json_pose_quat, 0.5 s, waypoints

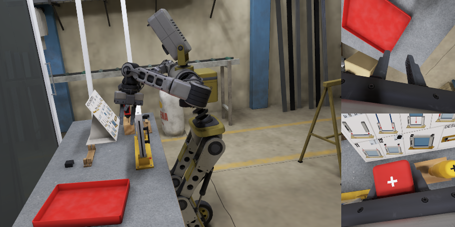R 395 -334 914, 55 1 -84, 3 -100 0, 42. L 365 402 1063, 21 13 -97, -96 -16 -23, 32. Base. Camera 314 1518 1436, -11 -95 -31, -99 14 -8
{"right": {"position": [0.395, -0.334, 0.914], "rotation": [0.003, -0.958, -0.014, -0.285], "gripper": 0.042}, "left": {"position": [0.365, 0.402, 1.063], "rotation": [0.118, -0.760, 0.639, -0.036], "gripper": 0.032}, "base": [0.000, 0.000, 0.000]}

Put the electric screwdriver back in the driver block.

{"right": {"position": [0.394, -0.334, 0.905], "rotation": [0.004, -0.958, -0.015, -0.285], "gripper": 0.032}, "left": {"position": [0.364, 0.402, 1.063]}}
